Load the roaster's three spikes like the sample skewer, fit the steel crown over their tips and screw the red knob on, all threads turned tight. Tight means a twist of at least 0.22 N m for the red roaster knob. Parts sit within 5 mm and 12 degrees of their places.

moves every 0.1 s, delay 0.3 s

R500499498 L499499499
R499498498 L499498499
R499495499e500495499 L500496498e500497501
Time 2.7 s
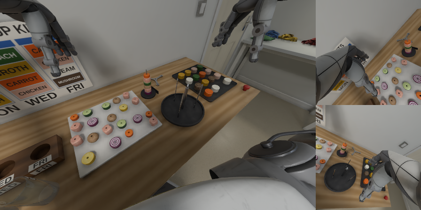C548 R553529331500600500469500595104t509490633i525612635m507613635r489613631e637516287 L438532323500600500531500405103t509510633i525388635m506387635r489387631e368499264 E481547

R500492499e500491500 L500492498e500493501
R500488498e500488500 L500488498e500489501
R500485498e500484500 L499485499e500486500
R499481498e500480499 L499481499e500482500
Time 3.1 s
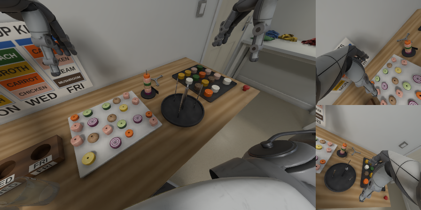C548 R553529331500600500469500595104t509490633i525612635m507613635r489613631e637516287 L438532323500600500531500405103t509510633i525388635m506387635r489387631e368500264 E481547

R499477499e499477498 L499478498e500480501
R499475499e499475497 L499475498e500479501
R500474498e499475498 L500475498e501479501
R500476498e499476498 L500476499e501479501
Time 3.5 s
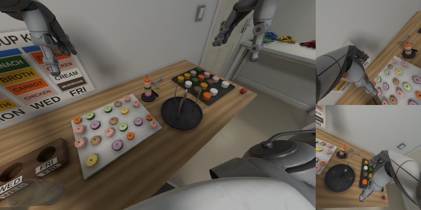C548 R553528331500600500469500595104t509490633i525612635m507613635r489613631e636516287 L438532323500600500531500405103t509510633i525388635m506387635r489387631e368500264 E481547

R500478499e500478499 L500478499e500480501
R499479499e500478500 L499479499e500480501
R499479498e500478500 L499480498e499480500
R499479498e500478500 L499479498e500480500
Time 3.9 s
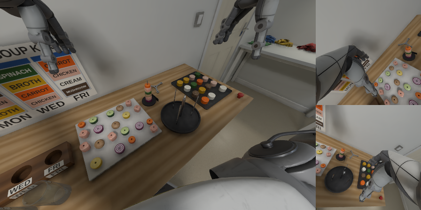C548 R553527331500600500469500595104t509490633i525612635m507613635r489613631e636515286 L438530323500600500531500405103t509510633i525388635m506387635r489387631e369500264 E481547

R500477498e500478499 L500478498e500480501
R500479498e500478499 L500479498e500480501
R500478498e500478499 L500478499e500480501
R499478499e499478499 L499478499e500480500
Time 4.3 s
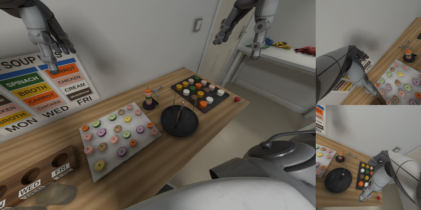C548 R553527331500600500469500595104t509490633i525612635m507613635r489613631e636515286 L438531323500600500531500405103t509510633i525388635m506387635r489387631e368500264 E481547

R499479499e499478499 L499479498e500481500
R499480498e500480500 L499480498e499482501
R500480498e500480500 L499480498e500481501
R500480498e500479500 L500480498e500481501
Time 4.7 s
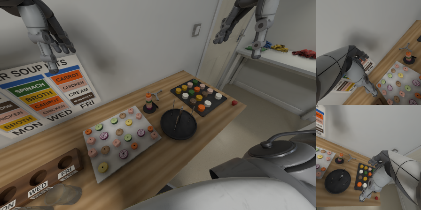C548 R553527331500600499469500595104t509490633i525612635m507613635r489613631e636515286 L438530323500600500531500405103t509510633i525388635m506387635r489387631e369500264 E481547

R499480498e500479500 L500480499e500481501
R499480498e500479500 L499480499e500481501
R500478498e500478499 L499479498e500480500
R500478499e500478499 L499479498e500480500
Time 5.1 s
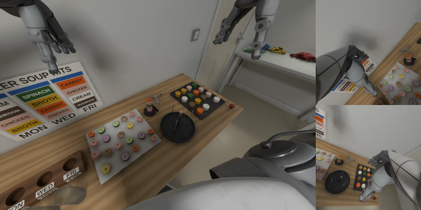C548 R553527331500600500469500595104t509490633i525612635m507613635r489613631e636515286 L438530323500600500531500405103t509510633i525388635m506387635r489387631e369500264 E481547

R499479498e500478499 L500480498e500481501
R499479498e499478499 L500479498e500481501
R500479498e500479499 L499479498e500481501
R500479498e500479500 L499479498e500481501
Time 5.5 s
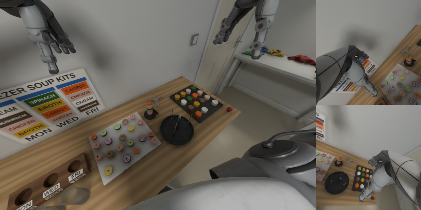C548 R553527331500600500469500595104t509490633i525612635m507613635r489613631e636515286 L438531323500600500531500405103t509510633i525388635m506387635r489387631e369500264 E481547

R499479498e500478500 L499479499e500480501
R499479499e500478500 L499479499e500479501
R499478498e500477500 L499479498e500479501
R500477498e500476499 L500477498e500479501
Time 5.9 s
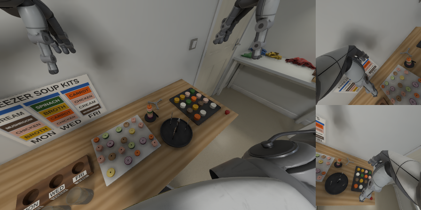C548 R553527331500600500469500595104t509490633i525612635m507613635r489613631e636515286 L438531323500600500531500405103t509510633i525388635m506387635r489387631e368500264 E481547

R500477498e500477499 L500477498e500479501
R499477498e499477499 L499477498e500479500
R499478498e499477499 L499478498e500480500
R499480498e500479500 L499480498e500481501
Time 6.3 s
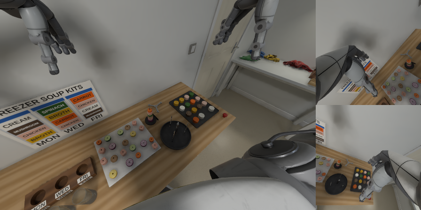C548 R553527331500600500469500595104t509490633i525612635m507613635r489613631e636515286 L439531323500600500531500405103t509510633i525388635m506387635r489387631e368500264 E481547

R499482498e500481501 L499482498e499482501
R500484498e501483502 L499485498e499482501
R500488498e501486502 L500488499e499486501
R499492498e500491501 L500492499e500492501
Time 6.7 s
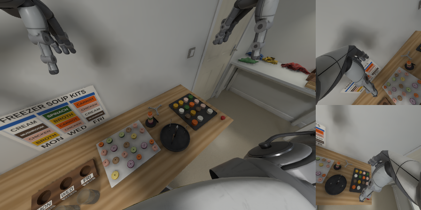C548 R553527331500600500469500595104t509490633i525612635m507613635r489613631e636515286 L438531323500600500531500405103t509510633i525388635m506387635r489387631e368500264 E481547

R499495498 L499496498
hold
L499498498
R500499498
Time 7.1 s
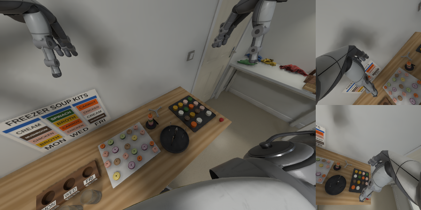C548 R553529331500600500469500595104t509490633i525612635m507613635r489613631e637516287 L438533323500600500531500405103t509510633i525388635m506387635r489387631e368500264 E481547

hold
hold
B497502504
B491506514
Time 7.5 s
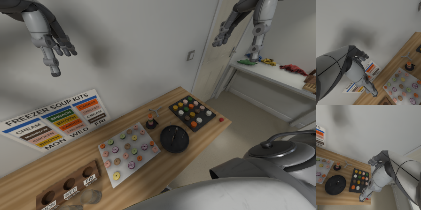C548 R553529331500600500469500595104t509490633i525612635m507613635r489613631e637516287 L438532323500600500531500405103t509510633i525388635m506387635r489387631e368499264 E481547

R498498496 B483512527
B475517539
B468522550
B461525560
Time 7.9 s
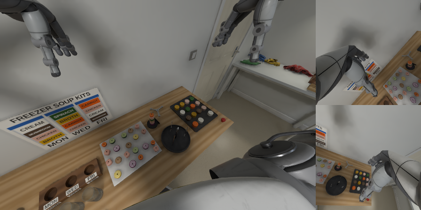C548 R553529330500600499469501595104t509490633i525612635m507613635r489613631e637516285 L438532322500600499531499405103t509510633i525388635m506387635r489387631e368499264 E481547

B456528568
B453530573
B450532576
B450532577
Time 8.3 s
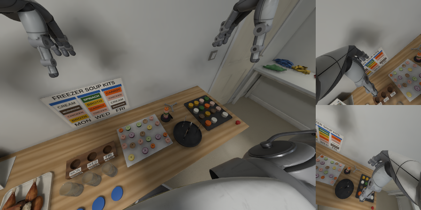C548 R553529330500600500469500595104t509490633i525612635m507613635r489613631e639515285 L438532322500600500531500405103t509510633i525388635m506387635r489387631e370499268 E481547

B451531576
B453529573
B456527567
B462525559
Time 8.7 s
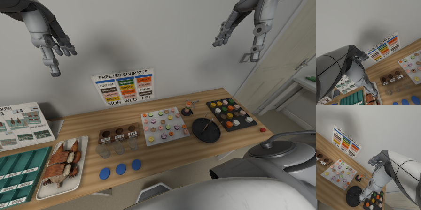C548 R553529330500600500469500595104t509490633i525612635m507613635r489613631e640516285 L439532322500600500531500405103t509510633i525388635m506387635r489387631e371499270 E481547

B469521549
B476516538
B484511526
B492505512
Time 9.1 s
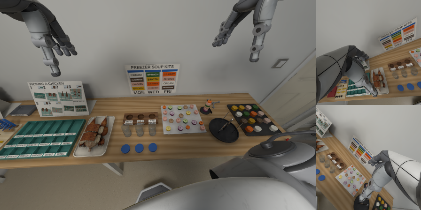C547 R553528331500600500469500595104t509490633i525612635m507613635r489613631e639516287 L438532323500600500531500405103t509510633i525388635m506387635r489387631e371499269 E481547

hold
hold
hold
hold
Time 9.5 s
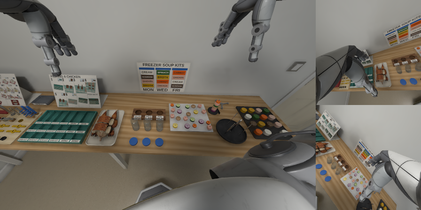C547 R553528331500600500469500595104t509490633i525612635m507613635r489613631e637515288 L438532324501600500531500405103t509510633i525388635m506387635r489387631e369500265 E481547

hold
hold
hold
hold
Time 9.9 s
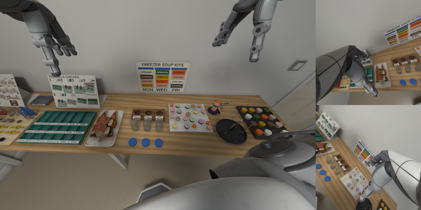C548 R553529331500600499469500595104t509490633i525612635m507613635r489613631e636516286 L438532323500600500531500405103t509510633i525388635m506387635r489387631e368499263 E481547

hold
E496500
E477498
E445494
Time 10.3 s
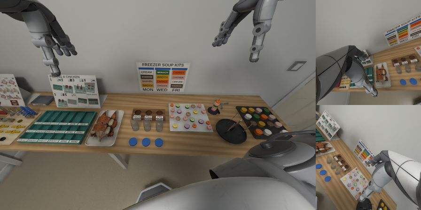C548 R553529331500600500469500595104t509490633i525612635m507613635r489613631e637516287 L438532323500600500531500405103t509510633i525388635m506387635r489387631e368499264 E481547

E412491
E388489
E382488
E394489
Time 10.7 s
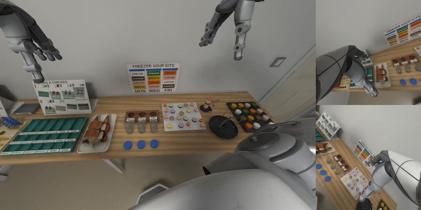C547 R540529337500600500457500590104t509490633i525612635m507613635r489613631e628516304 L427532314500600500543500410103t509510633i525388635m506387635r489387631e365499246 E474546

E424492
hold
hold
hold
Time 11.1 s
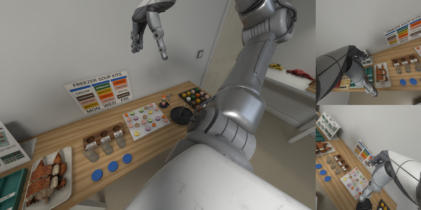C544 R487530343500600500420500561104t509490633i525612635m507613635r489613631e581517355 L398533272500600500580500439103t509510633i525388635m506387635r489387631e374500183 E447544

hold
hold
hold
hold
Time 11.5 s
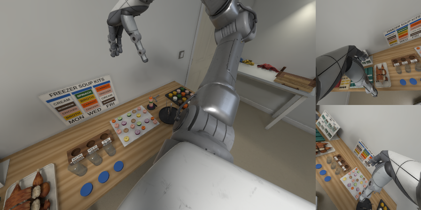C544 R476530341500600500415500552104t509490633i525612635m507613635r489613631e569517362 L394533261500600500585500448103t509510633i525388635m506387635r489387631e379501171 E441543

Rm500499500
Ri497500500m499484499r500491501
Ri494500500m498457486r499460495
Ri493500499m499441461r500434467
Ri494500499m501454449r500444446
Rm502478461r502472451
Rm501495482r501494474
Rm501499494
